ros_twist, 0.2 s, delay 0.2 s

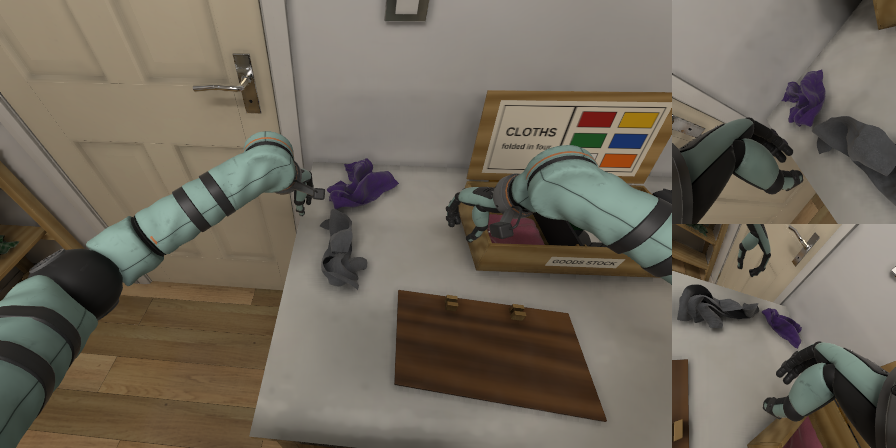R 565 -185 132, 0 0 -100, 86 51 0, 30, tips 12 18 104, 18 60 105, 3 61 105. L 636 123 103, -1 0 -100, -99 11 1, 22, tips 12 -22 104, 18 -56 106, 3 -57 106. Base. Head 5 38. Camera 160 7 563, 68 7 -73, 9 -100 -1

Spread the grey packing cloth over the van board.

right_twist: {linear: {x: -0.034, y: 0.086, z: -0.013}, angular: {x: 0.03, y: -0.01, z: 0.29}}
right_gripper: {position: 0.030}
right_thumb: {thumb_x: 0.000, thumb_y: 0.000, thumb_z: 0.000}
right_index: {index_x: 0.000, index_y: 0.000, index_z: 0.000}
right_middle: {middle_x: 0.000, middle_y: 0.000, middle_z: 0.000}
left_twist: {linear: {x: 0.048, y: -0.024, z: -0.009}, angular: {x: 0.01, y: 0.00, z: 0.07}}
left_gripper: {position: 0.022}
left_thumb: {thumb_x: 0.000, thumb_y: 0.000, thumb_z: 0.000}
left_index: {index_x: 0.000, index_y: 0.000, index_z: 0.000}
left_middle: {middle_x: 0.000, middle_y: 0.000, middle_z: 0.000}
cmd_vel: {linear: {x: 0.000, y: 0.000}, angular: {z: 0.00}}
head: {pan: 0.00, tilt: 0.00}
